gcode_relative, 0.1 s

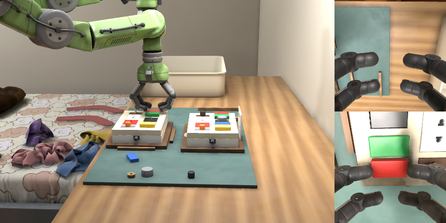R 505 146 63, 1 0 -100, -100 4 -1, 35, tips 18 -26 130, 18 25 130, -18 17 130, -18 -17 130. L 472 385 260, 1 0 -100, 6 100 0, 26, tips 18 21 131, 18 -21 131, -18 -20 130, -18 21 131. Base. Camera 610 -1186 430, -5 96 -27, 100 5 -2

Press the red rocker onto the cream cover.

T1 G91 G1 X0.4 Y0.0 Z2.8 A0.0 B0.0 C0.0 S20.3
T1 M100 (thumb) 0.0 3.4 -2.0
T1 M100 (index) 0.0 -5.0 -3.0
T1 M100 (middle) 0.0 -4.6 -2.6
T1 M100 (ring) 0.0 4.6 -2.6
T2 G91 G1 X0.0 Y0.0 Z0.0 A0.0 B0.0 C0.0 S26.6
